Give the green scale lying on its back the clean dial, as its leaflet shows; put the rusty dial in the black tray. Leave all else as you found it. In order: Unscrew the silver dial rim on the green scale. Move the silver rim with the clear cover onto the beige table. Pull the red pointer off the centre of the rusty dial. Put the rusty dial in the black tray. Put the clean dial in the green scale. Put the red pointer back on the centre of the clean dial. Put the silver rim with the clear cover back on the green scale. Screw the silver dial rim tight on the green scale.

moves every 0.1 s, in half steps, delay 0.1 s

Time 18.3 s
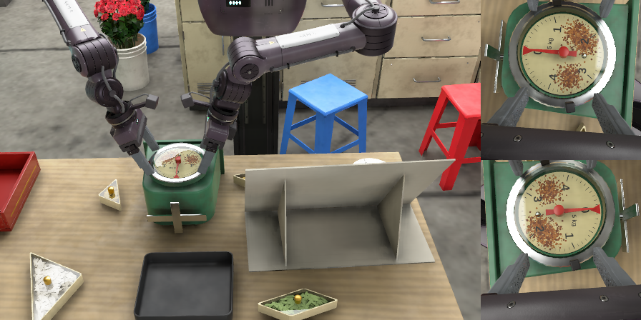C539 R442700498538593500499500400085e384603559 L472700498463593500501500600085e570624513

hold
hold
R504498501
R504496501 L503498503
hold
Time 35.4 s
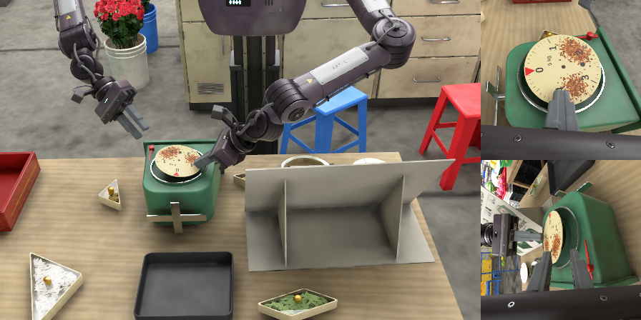C539 R436688511566553446440580504023e378608612 L469700494426564520526500597000e583635519

R498488499511494468500
R501490496511492468500
R503500490508490468500
R510512485507486469500
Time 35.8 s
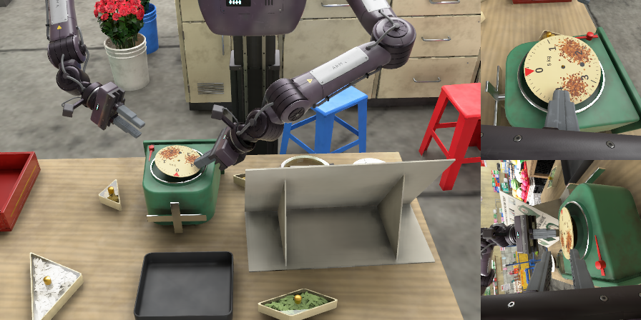C539 R435686510580538453462592509023e377609606 L469700494426564520526500597000e583635519

R515526481505482475500
R520538475500480482500
R523540478496480489500
R520532485495484493500
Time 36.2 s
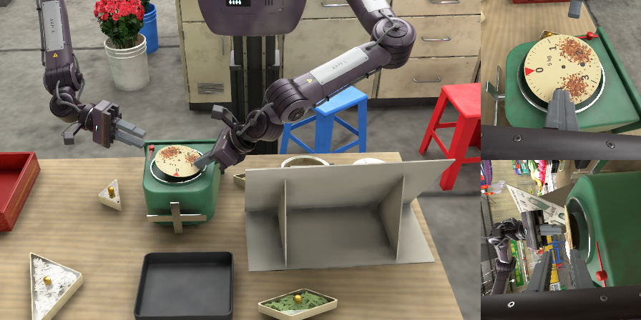C539 R437691505591522466480598508023e376616588 L469700494426564520526500597000e583635519

R514520493498490496500
R507508498
hold
hold
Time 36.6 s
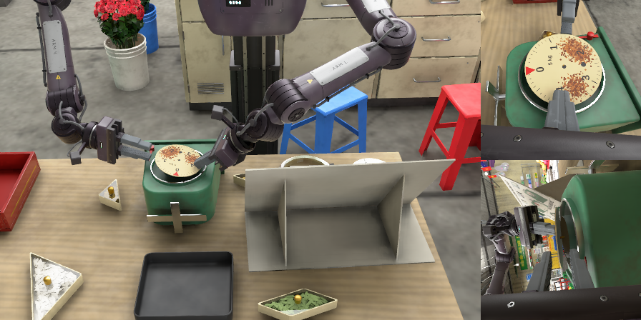C539 R440697503595518474483598505023e377621578 L469700494426564520526500597000e583635519

hold
hold
hold
R502496501
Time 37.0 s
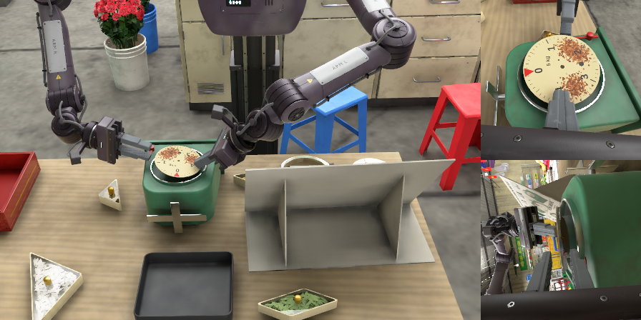C539 R440697503595518474483598505023e377621578 L469700494426564520526500596000e583635519

R500494500
hold
R502498501
hold
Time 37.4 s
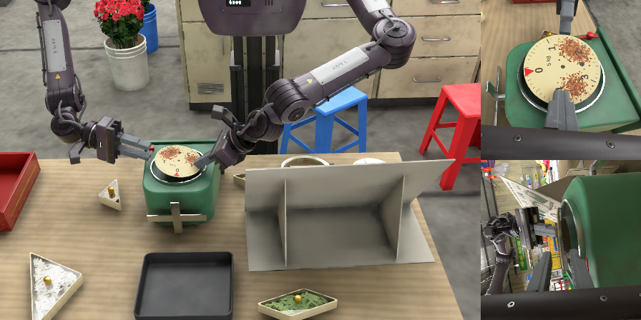C539 R440696502595518474482598505023e377620578 L469700494426564520526500596000e583635519

R504498501
R514498499
R527498496
R531500494
R529500496
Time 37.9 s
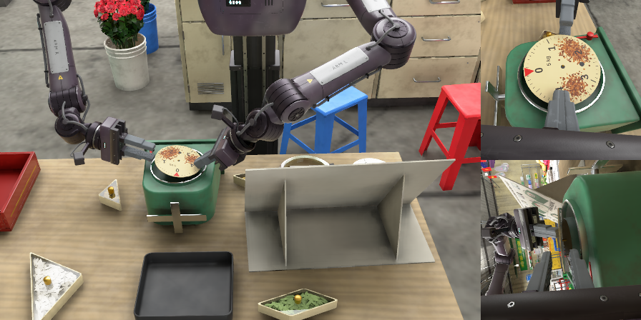C539 R443696501595518474483598505023e378621577 L469700494426564520526500596000e583635519

R520500498
hold
hold
hold
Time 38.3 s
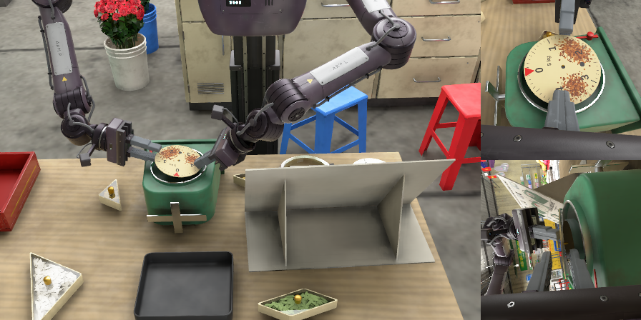C539 R446697500595518474483598505023e378621575 L469700494426564520526500597000e583635519

hold
R503498503500500500477
hold
hold
hold
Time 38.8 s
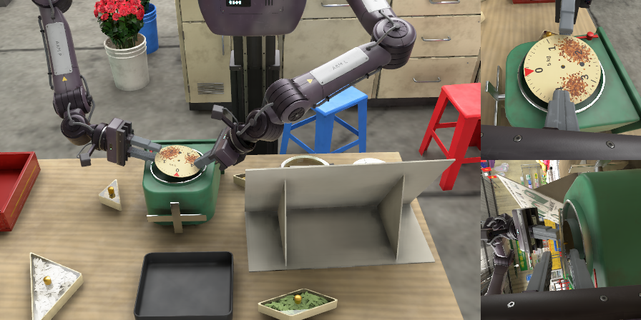C539 R447697500595518474483598505022e378621576 L469700494426564520526500596000e583635519

hold
hold
L503498503
L509492505
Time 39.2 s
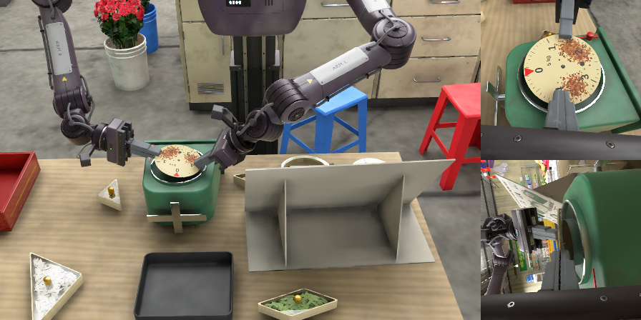C539 R446697501595519474482598505000e378621576 L469700494426564520526500596000e583635519

R502494501 L518484507
R502490501 L529468508
R503482503 L538450510
R503472503 L540440512
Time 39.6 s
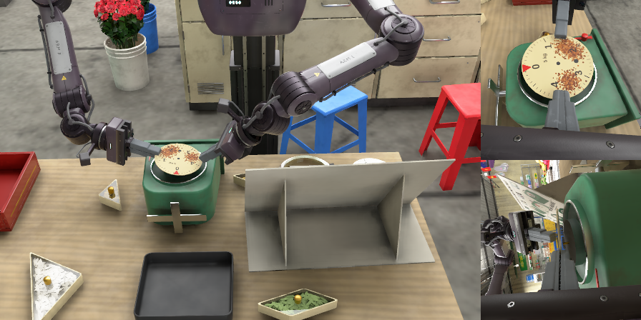C539 R446696500595518474482598505000e378621576 L474695495426564520526500597000e588634520

R500466503 L537438512
R500470503 L526452509
R502478501 L515470507
R502488501 L506486505
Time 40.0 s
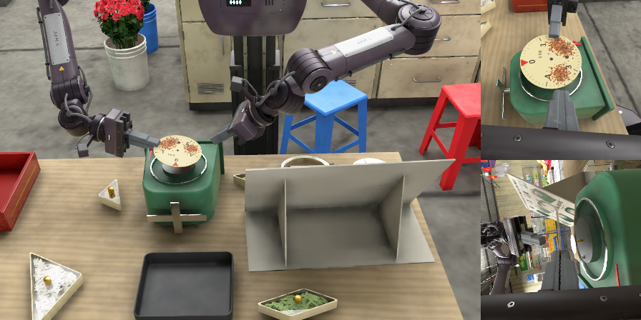C539 R447689501595518474482598505000e377618579 L480684497426564520526500597000e596629522

hold
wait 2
L503498503
hold
R502498504
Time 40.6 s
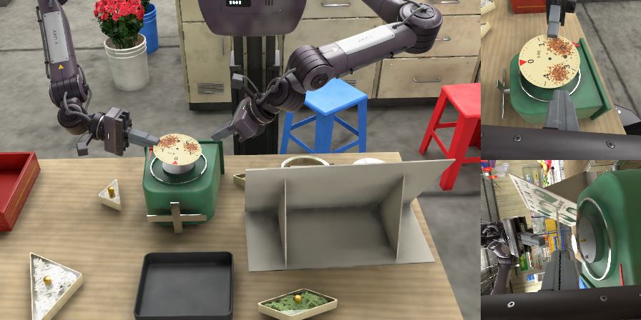C539 R446689501595518474483598505000e377618580 L481683497426564520526500596000e597628522

hold
hold
R503494490500502503500 L515498507505494504540
R503488474502506504500 L530498511509486508540
R505480450505510509500 L544498515512480510540
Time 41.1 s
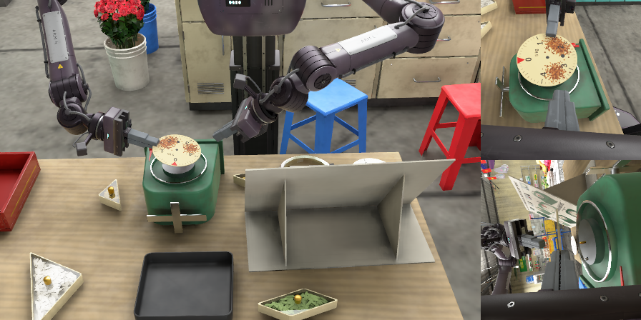C539 R446688499594519472481598506000e377618580 L482683498424563519523498597000e598629523

R506474427507514514500 L553498520517476511540
R511476411509516515500e507490459 L555498522520472514540
R518482406509518515500e513494446 L555498522520472514539
R525488404507520516500e517496441 L556498520518474512500
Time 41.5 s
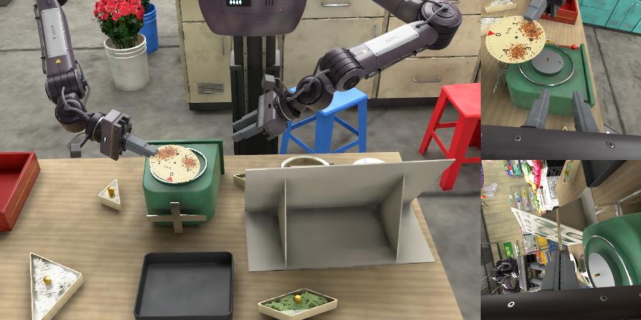C539 R448684481588530464473595514000e378616575 L494683502416553511504486599036e612632535

R530494406509520515500e523500434 L554500519518474512500
R533494406509520515500e527498432 L555502522520472514500
R533496406507520516500e534498427 L556502520520472514500
R532496407506520515500e540496426 L556502520520472514500
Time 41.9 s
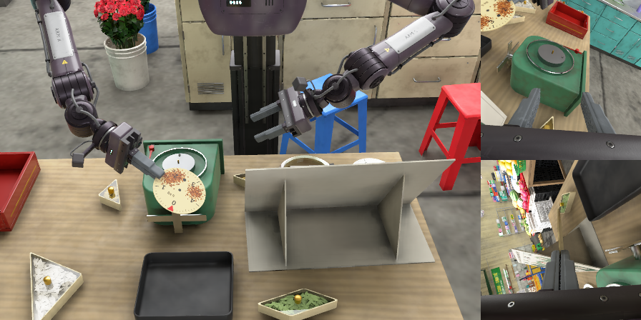C539 R455682457577544453464590526000e384615558 L507683506410543498483469594054e627631554

R532496407507520514500 L556504520518472512500
R532500407509520515500 L556506520518474512500
R531506409509520515500 L556506517518474512500
R529526418510518516500 L556508517518472512500
